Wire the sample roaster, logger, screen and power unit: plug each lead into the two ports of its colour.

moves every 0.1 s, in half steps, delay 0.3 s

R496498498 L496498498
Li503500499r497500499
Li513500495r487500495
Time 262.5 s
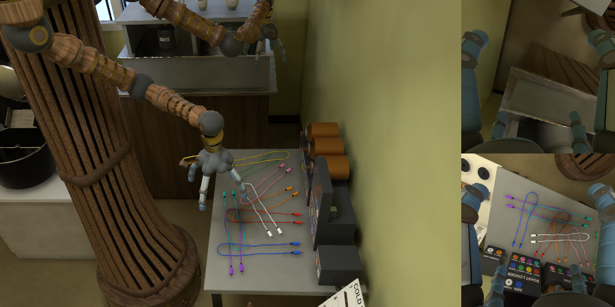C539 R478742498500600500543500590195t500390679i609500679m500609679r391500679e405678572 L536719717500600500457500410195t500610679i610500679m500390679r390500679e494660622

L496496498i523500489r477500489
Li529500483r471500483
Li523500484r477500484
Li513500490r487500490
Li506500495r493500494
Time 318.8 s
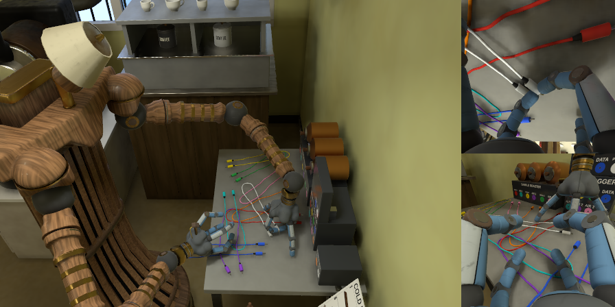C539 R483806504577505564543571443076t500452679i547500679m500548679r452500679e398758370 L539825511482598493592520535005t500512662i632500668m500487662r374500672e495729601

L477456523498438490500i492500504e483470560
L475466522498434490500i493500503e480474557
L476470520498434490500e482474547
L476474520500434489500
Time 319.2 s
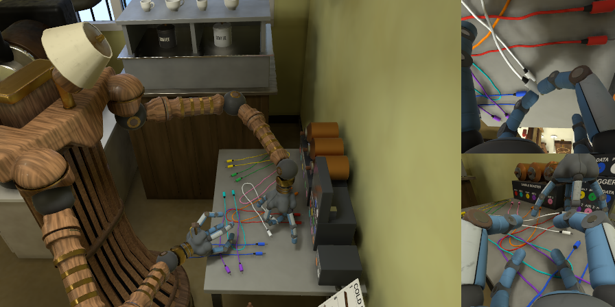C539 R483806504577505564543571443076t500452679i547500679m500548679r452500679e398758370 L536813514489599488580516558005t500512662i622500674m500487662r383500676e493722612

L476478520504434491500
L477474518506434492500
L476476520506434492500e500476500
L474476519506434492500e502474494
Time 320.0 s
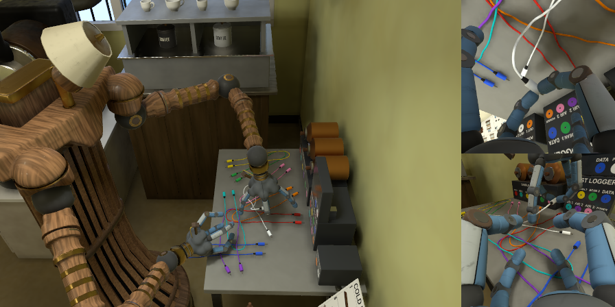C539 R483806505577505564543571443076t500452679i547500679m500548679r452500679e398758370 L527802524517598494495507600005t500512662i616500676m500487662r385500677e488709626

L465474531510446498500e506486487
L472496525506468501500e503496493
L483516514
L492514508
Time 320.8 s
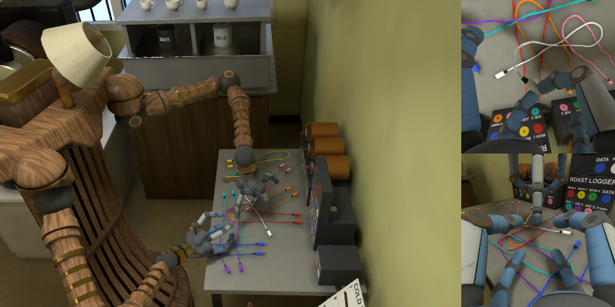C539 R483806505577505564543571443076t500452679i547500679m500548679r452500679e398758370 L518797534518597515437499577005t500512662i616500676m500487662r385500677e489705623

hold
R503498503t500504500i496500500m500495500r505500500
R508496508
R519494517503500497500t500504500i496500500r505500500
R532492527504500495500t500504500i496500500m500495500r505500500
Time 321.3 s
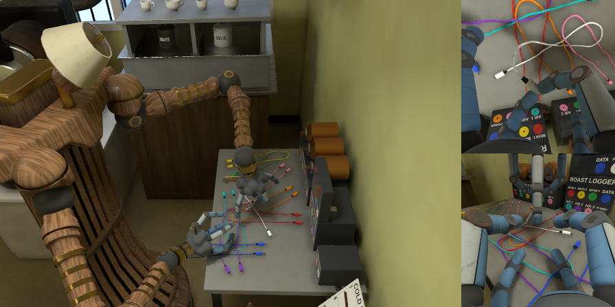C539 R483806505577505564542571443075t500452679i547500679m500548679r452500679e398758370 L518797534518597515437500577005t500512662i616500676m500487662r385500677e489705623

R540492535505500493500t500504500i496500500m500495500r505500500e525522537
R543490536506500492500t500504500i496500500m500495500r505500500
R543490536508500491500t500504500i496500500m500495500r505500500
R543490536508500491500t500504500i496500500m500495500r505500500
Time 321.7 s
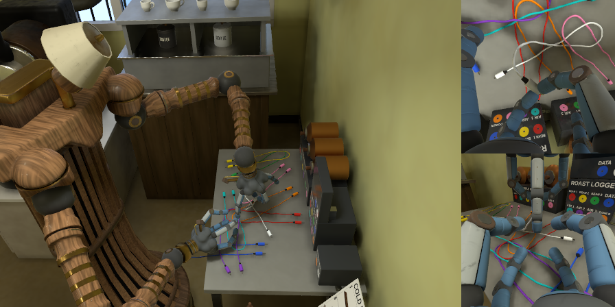C539 R489805509577502564544571445064t500458679i542500679m500542679r459500679e401761373 L518797534518597516437500577005t500512662i616500676m500487662r385500677e489705623

R545486537506500492500t500504500i496500500m500495500r506500500
R545486537t500504500i496500500m500495500r506500500
R541486535501500498500t500504500i496500500m500495500r506500500
R540486535t500504500i495500500m500495500r506500500
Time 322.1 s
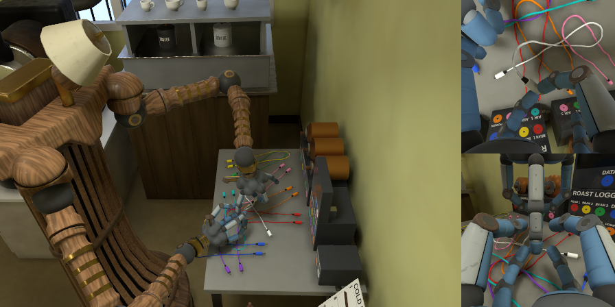C539 R499802517576493564549571449053t500463678i537500679m500536679r464500679e406767382 L518797534518597515437500577005t500512662i616500676m500487662r385500677e489704623

R533486530t500504500i495500500m500495500r506500499
R525488522t500504500i495500500m500495500r507500499
R517490516t500504500i495500500m500495500r507500499
R513492510t500504500i495500500m500495500
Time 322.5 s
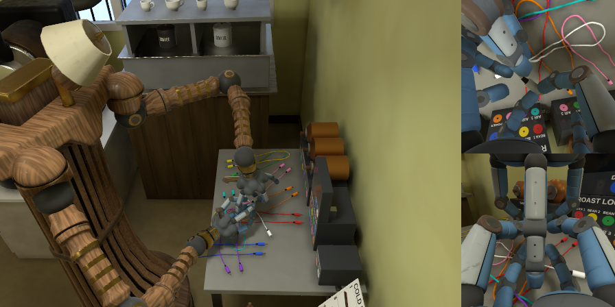C539 R508800525576491564550570450042t500468678i532500679m500530679r470500680e414769390 L518797534518597515436500577005t500512662i616500676m500487662r385500677e489704623

R508494506t500504500i495500500m500495500r506500500
R505496504t500504500i495500500m500495500r505500500
R503496503t500504500i495500500m500494500r506500500
Rt500504501i495500500m500494500r506500500
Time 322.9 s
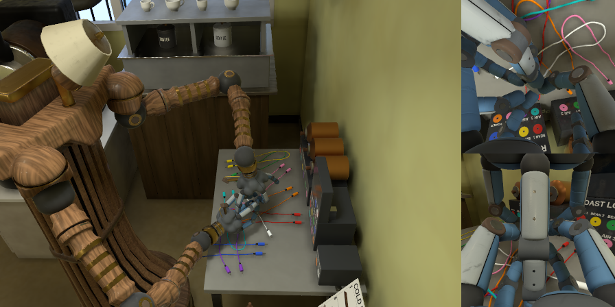C539 R512798529576492564550570450031t500473679i527500679m500524679r476500679e418769394 L518797534518597515436500577005t500512662i616500676m500487662r385500677e489704623

Rt500504500i495500499m500494499r507500499
Rt500505500i494500500m500494500r507500499
Rt500506500i494500500m500494500r508500499
Rt500506500i495500500m500495500r507500499
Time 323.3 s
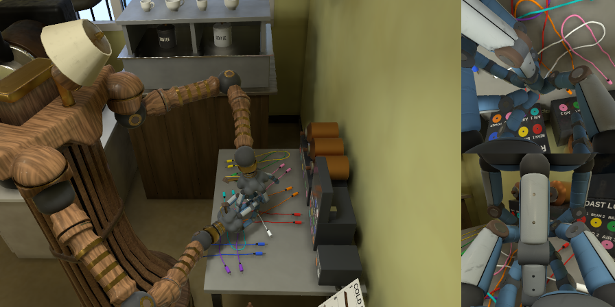C539 R513798529576491564550570450021t500477679i522500679m500518679r481500680e419769395 L518797534518597515436500577005t500512662i616500676m500487662r385500677e489704623

Rt500504499i494500499m500494499r503499498
R500498500i498500499m500498499r505499498
Rt500509495i489499494m500490494r514499493
Rt500514492i482499489m500482489r522499488 Lt500487489m500521483
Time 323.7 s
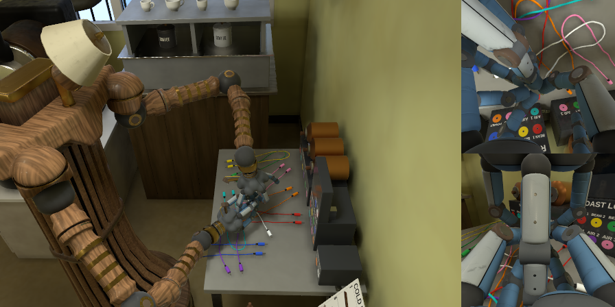C539 R513798529576491564550570450011t500482680i517501680m500512680r484501681e419769395 L518797534518597515436500577005t500512662i616500676m499487662r385500677e489704623

Rt500518489i476500485m500476484r527499483 Lt500499500m500501500
Rt500518490m500477485 Lt500501500m500499500
Lt500502500m500499500
Lt500502499m500499499
Lt500503499i502500499m500498499r498500499
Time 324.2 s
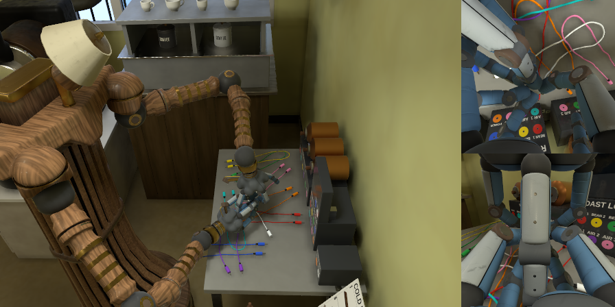C539 R513798529576491564550570450008t500483679i516500679m501510679r488502679e419769395 L518797534518597515436500577006t500513663i616500676m499487663r385500677e489704623

Lt500508499i513500494m501493499r486500493
Lt500509500i517500491m501492500r483500491
Lt500508501i520500488m501495501r479500487
Lt500505501i517500488r485500490
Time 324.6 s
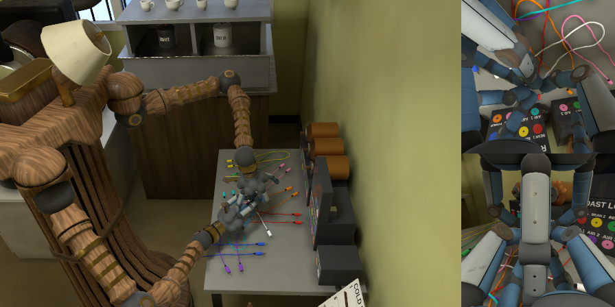C539 R513798530576491564550570450008t500482679i515500679m501510678r489503679e419769395 L518797534518597515437500577010t500515662i616500676m499485663r385500677e489704623

L495498496t500500501i518500487r488500491
Lt500497500i518500486r492500493
L500496500500500500500i519500485
L509494508t500498500i520500483
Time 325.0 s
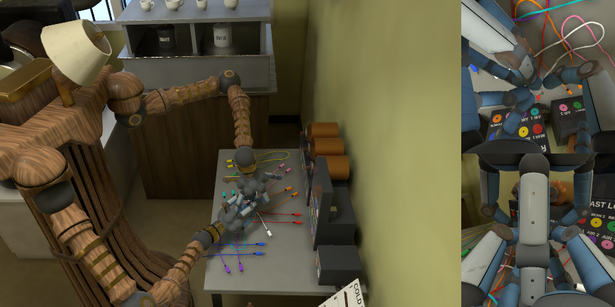C539 R513798529576492564550570450008t500482680i515500679m501510678r489503679e419769395 L518797534518597516436500577027t500524663i629500670m500478663r362500665e489704623

L524486521i522500481r496500496
L543472536
R501498494503502499500 L553454545i513500487e482474531
R504500480502506501500 L550434541i500499500r495500496e483460523
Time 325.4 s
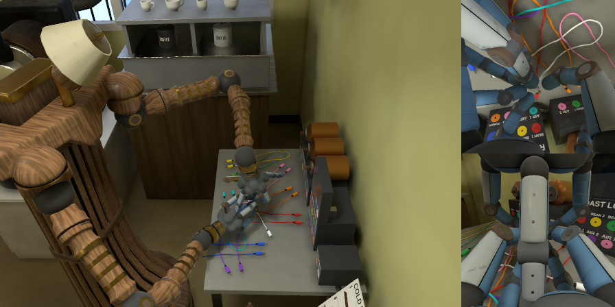C539 R513798529576492564550570449008t500482680i515500679m501510678r489503679e419768394 L519797535519597517436499577024t500522663i637500665m500478663r358500661e489704623

R510502456498512506500 L536414528i493500507e485456520
R519504430496518509500 L519404517499500502500i492500508r497500497e486452512
R528506410497522512500 L497420516497500503500
R530510404496524514500 L474452526495498507500i501500499
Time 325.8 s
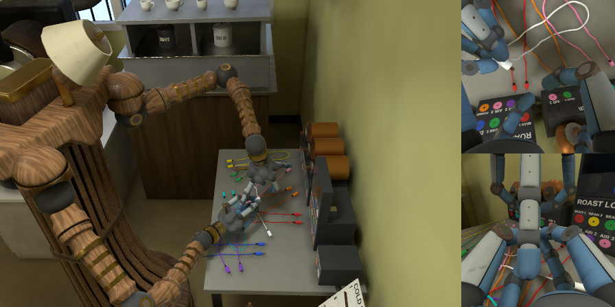C539 R514798528578492563548571449008t500482680i515500679m501510678r489503679e418769394 L530788544518597516437499577024t500521663i655500648m500478663r357500660e485698630

R531508402496526514500 L455494539493498510500
R531508402494528515500 L445538546491500511500i504500496
R531508402494526515500 L444564548488500512500i503500497e464552558
R534508401496526514500 L445572546490500513500e464550554
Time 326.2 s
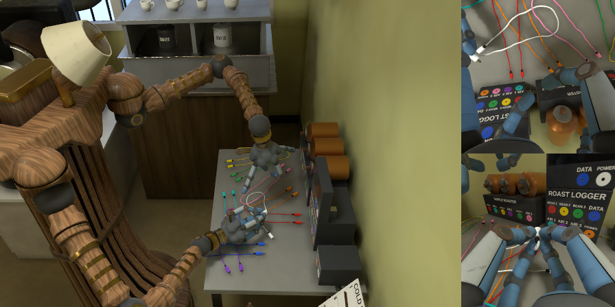C539 R520800509587501550534573441008t500482680i515500679m501510678r489503679e415765387 L530772548516598513436500577024t500521663i643500660m500478663r354500657e480690636

R534508401496528514500 L446568544490500513500e462552549
R532510401495528515500e503484493 L448564541491500511500e460550546
R534510401494526515500e513462486 L457550534494500508500
R539512406494526515500 L469532521
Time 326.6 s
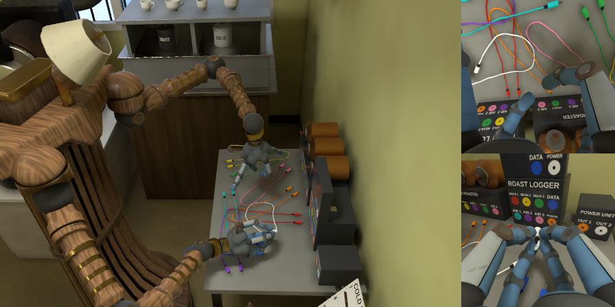C539 R528803487594512532514573433008t500482680i515500679m501510678r489503679e413757381 L518783559507600506436500577024t500521663i644500660m500478663r354500657e471699649

R548522418496526514500 L483516510499500502500
R558538440496526514500
R554540465495522511500
R539530486497516507500 L498498499
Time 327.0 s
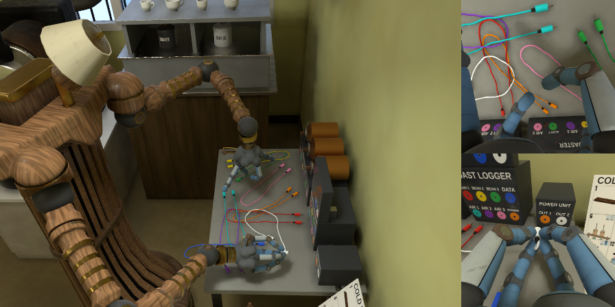C539 R537806466596523513492571430008t500482680i515500679m501510678r489503679e414749377 L509795566501600501436500577024t500521663i644500660m500478663r354500657e463707657

R519516497498510506500
R504504500499504502500
hold
hold
